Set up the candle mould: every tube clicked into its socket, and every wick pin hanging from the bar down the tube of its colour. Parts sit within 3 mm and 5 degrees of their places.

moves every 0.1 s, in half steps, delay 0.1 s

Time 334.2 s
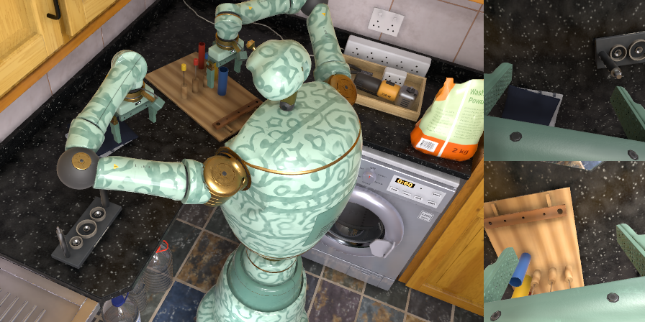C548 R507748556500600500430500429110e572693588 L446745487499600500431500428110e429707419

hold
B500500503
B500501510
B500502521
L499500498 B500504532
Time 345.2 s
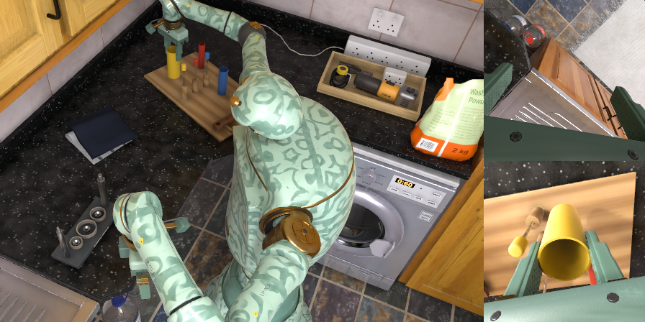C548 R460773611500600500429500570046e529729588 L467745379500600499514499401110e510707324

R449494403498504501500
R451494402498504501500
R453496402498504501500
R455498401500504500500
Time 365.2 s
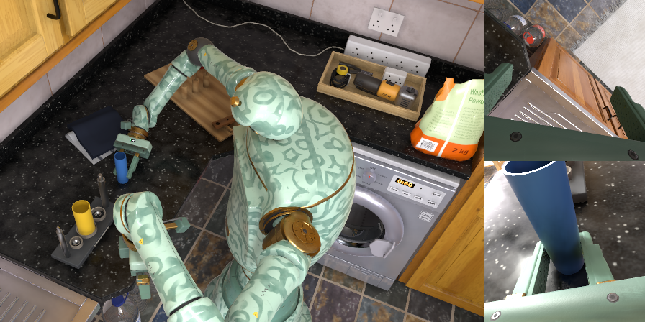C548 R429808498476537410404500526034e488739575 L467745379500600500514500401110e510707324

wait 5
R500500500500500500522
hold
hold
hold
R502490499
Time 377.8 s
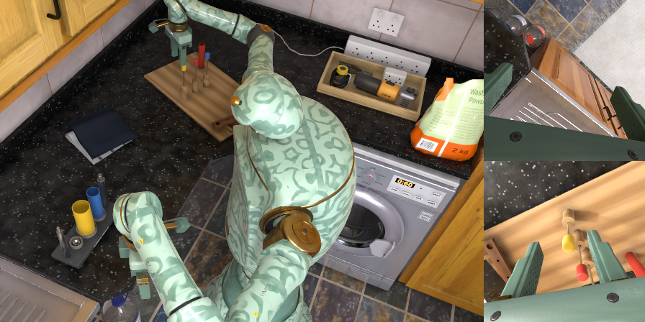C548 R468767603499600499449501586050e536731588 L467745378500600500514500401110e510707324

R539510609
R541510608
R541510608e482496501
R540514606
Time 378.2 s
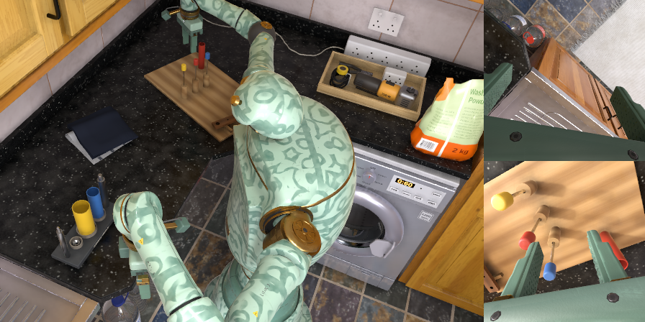C548 R478769629500600499450501586050e535728588 L467745379500600500514500401110e510707324

R535514602504502500500
R534516591
R530520577
R522526554
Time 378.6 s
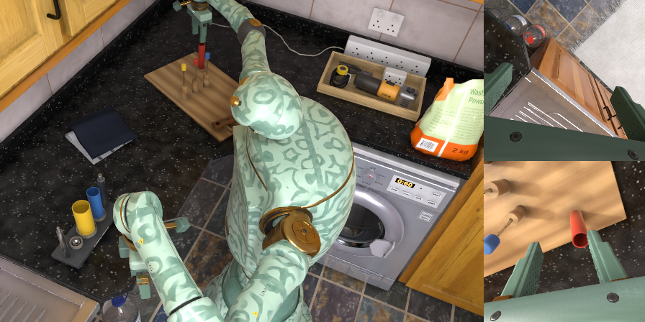C548 R484773646499600499450501587050e528727588 L467745379500600500514500401110e510707324

R510534529
R505526513
R503510505
hold
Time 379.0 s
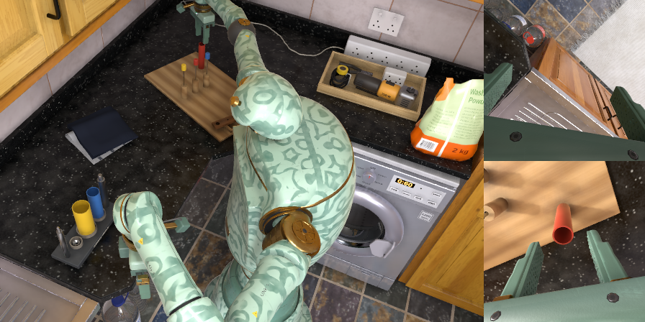C548 R485779651500600500450500587050e520727588 L467745379500600500514500401110e510707324

hold
R500504500
R501520497
R501536495500500500493
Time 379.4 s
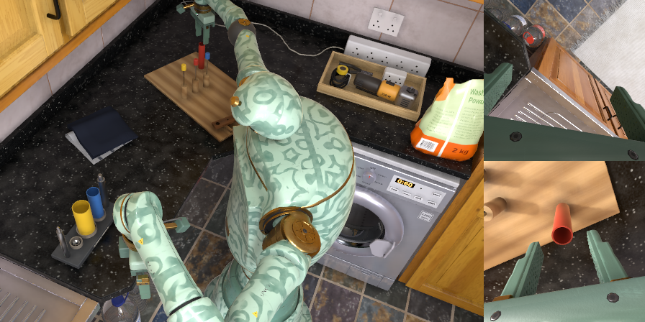C548 R485781651500600500450500587050e521727588 L467745379500600499514500401110e510707324

R502544496
R502544499500500500495
R501538502
R500526500
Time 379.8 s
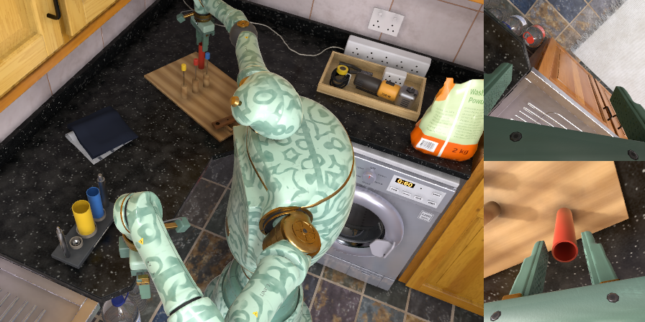C548 R486790651500600500450500587039e521729588 L467745379500600500514500401110e510707324

R500512500
hold
R500500500
R500500500500500500462
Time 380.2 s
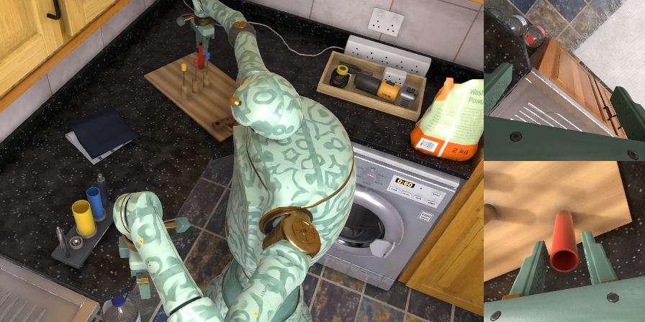C548 R486792651500600500450500587039e520729588 L467745379500600499514500401110e510707324

hold
hold
hold
R501496497
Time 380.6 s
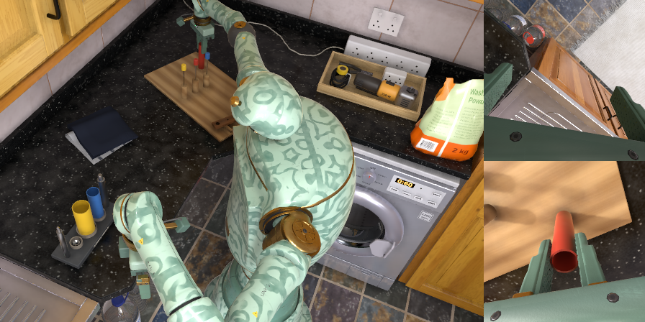C548 R485792651500600500450500587025e520729588 L467745379500600499514500401110e510707324

R498476492
R489456481
R472452456498500501500e540498505
R458458430e545504502
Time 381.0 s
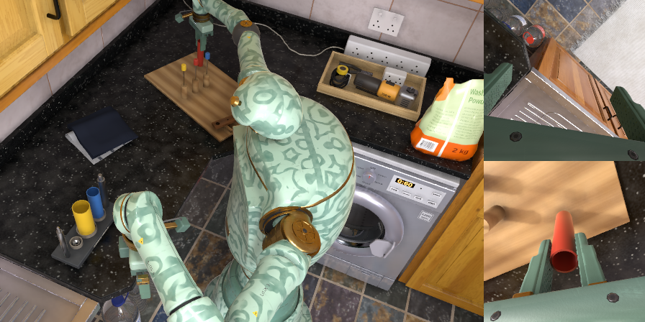C548 R484786648500600501450500587025e524728588 L467745379500600499514499401110e510707324

R448468412
R444478406
R443488404
R443492404
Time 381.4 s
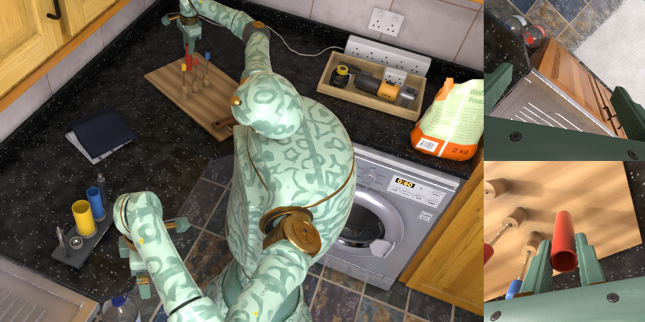C548 R473779630500600501450499587025e532729588 L467745379500600499514499401110e510707324

R446492402497498499500e492508502
R450490400
R451488399
R455488397
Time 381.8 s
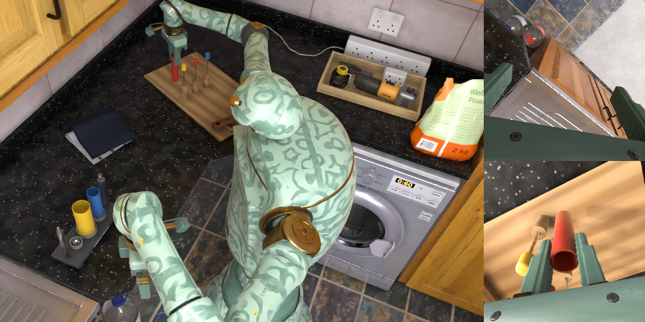C548 R460777606500600501450500586025e530729588 L467745379500600499514499401110e510707324

R458484395
R463482395
R464482394
R467482394
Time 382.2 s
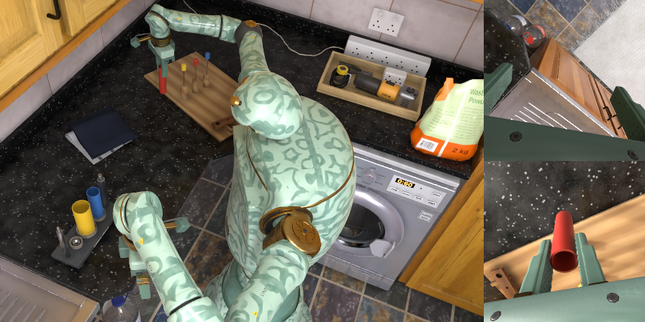C548 R452773584500600501450500586025e524728588 L467745379500600499514499401110e510707324

R469480393
R472478394498498501500
R474478395
R476476394
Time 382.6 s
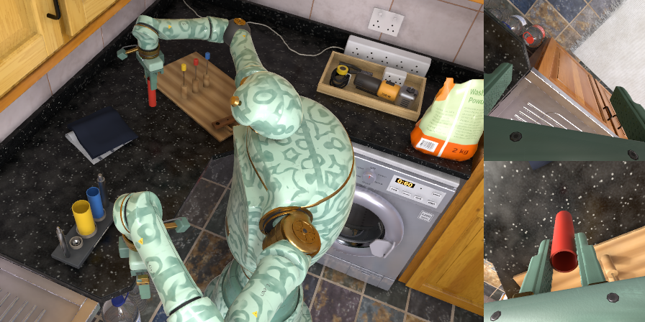C548 R446769564500600501449499586025e516727587 L467745379500600499514499401110e510707324

R478476393
R480476401e433482480
R488484438e457486485
R497494479e484494496
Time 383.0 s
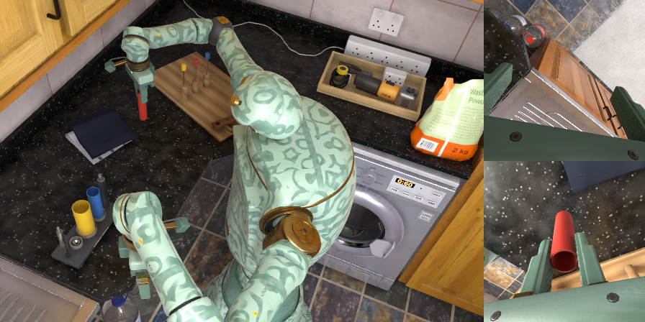C548 R442764542500600501449499586025e500723583 L467745378500600499514500401110e510707324

Re501500502
hold
hold
R493486456502498499500
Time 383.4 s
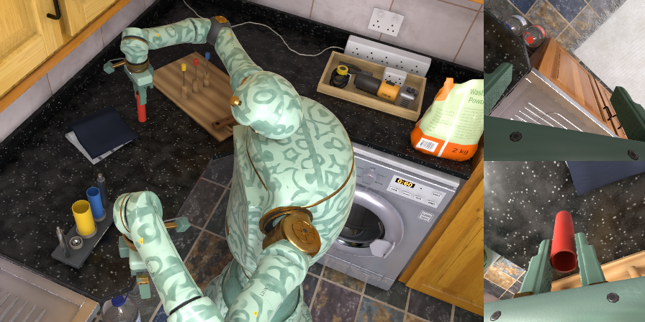C548 R442765542500600500449500586025e500723583 L467745379500600499514499401110e510707324

R484474412
R480472392
R481474391
R483472394
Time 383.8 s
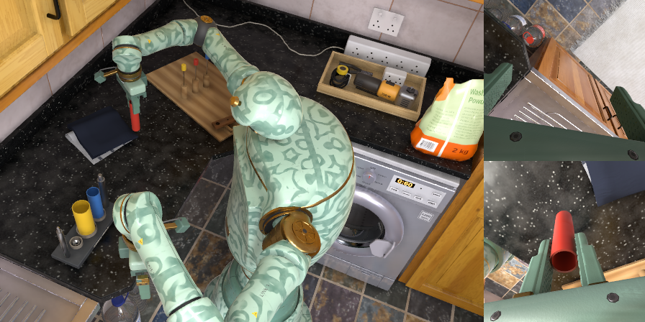C548 R438759521500600501448499585025e485719574 L467745378500600499514499401110e510707324

R482472395498498501500
R479474395
R477474396
R477474396
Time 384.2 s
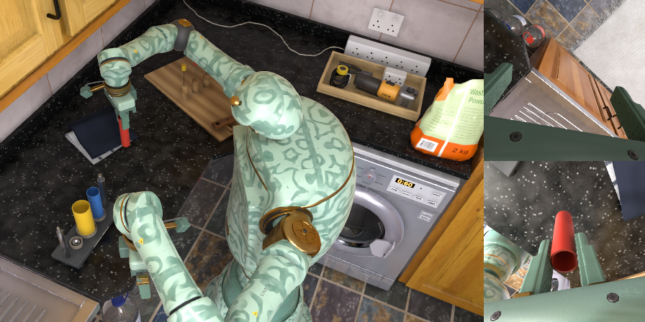C548 R435754501501600501447500585025e473716563 L467745379500600499514499401110e510707324

R475472397
R474472398
R472474399
R467474399
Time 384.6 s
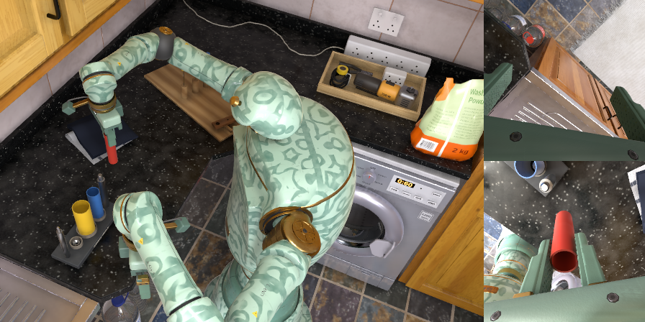C548 R429748478501600501447500585025e461711544 L467745379500600499514499401110e510707324

R464474401
R458474402499498503500
R453476405
R448490410
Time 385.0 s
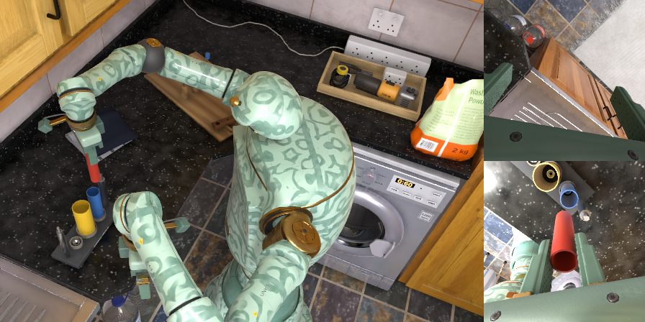C548 R420743454501600501447500585025e454705515 L467745378500600499514499401110e510707324

R446508418
R452542433
R461574448
R473596465
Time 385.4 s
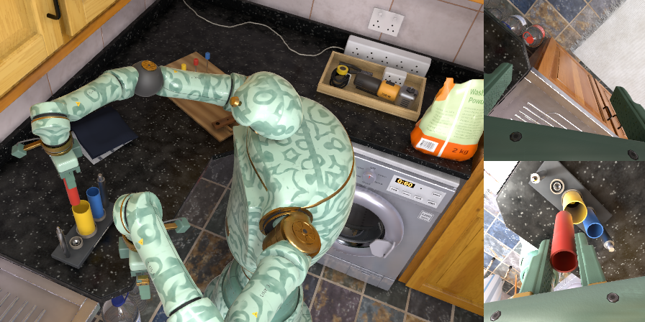C548 R412749440501600501447500585025e455706497 L467745378500600499514499401110e510707324

R481602479499498503500
R490596490
R494586497
R497574499
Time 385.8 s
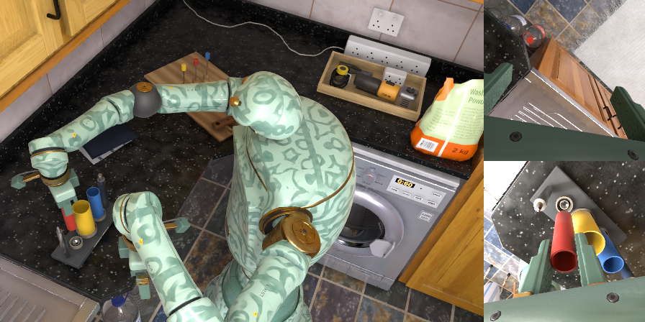C548 R408769435500600500446500584025e454718491 L467745378500600499514500401110e510707324

R498560501
R501544502
R501530502
R501514502
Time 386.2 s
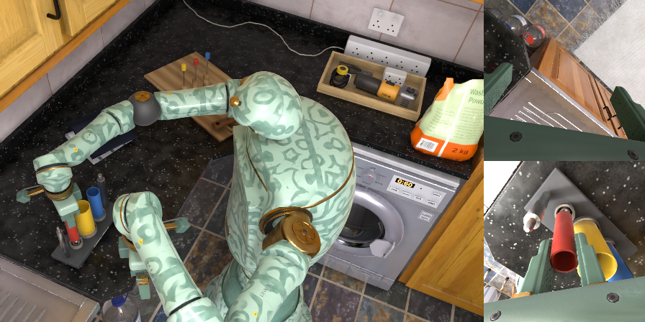C548 R408782435500600500446500584025e453727491 L467745378500600500514500401110e510707324

hold
hold
R501506502
R502514503502500499500
R501518502
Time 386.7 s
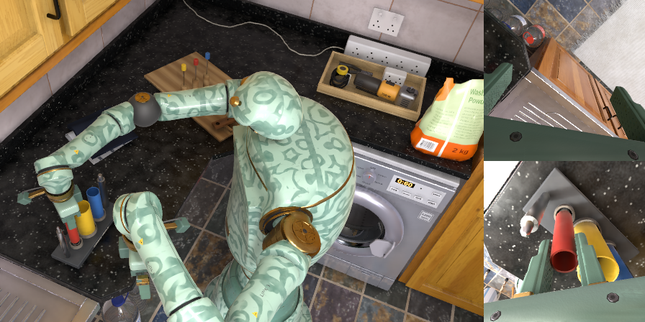C548 R408783435500600500446500584025e453728491 L467745378500600500514500401110e510707324

R500516500
R500514500
R501516502
R503518501
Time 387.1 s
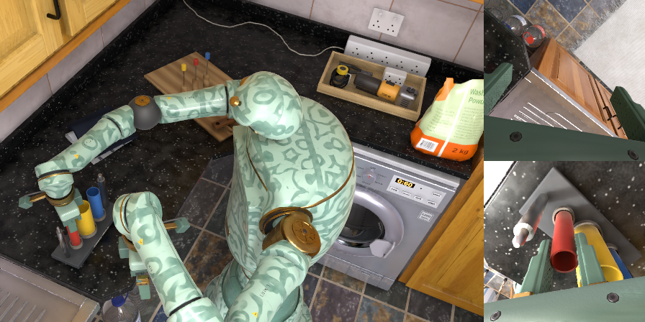C548 R408787435501600501446499584025e453730490 L467745378500600500514500401110e510707324

R503520501
R501524502
R501532502
hold
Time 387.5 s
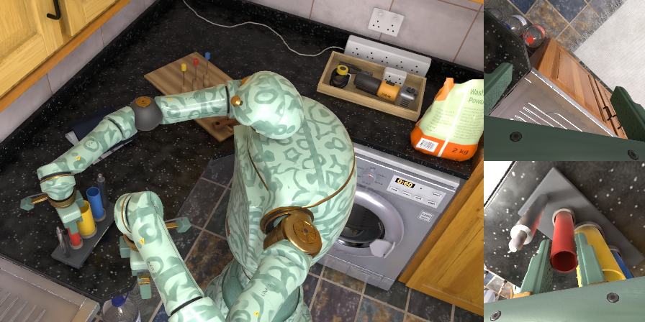C548 R408789435500600501446499584025e454731490 L468745379500600499514500401110e510707324

R498526501
hold
R503524501502500499500
hold
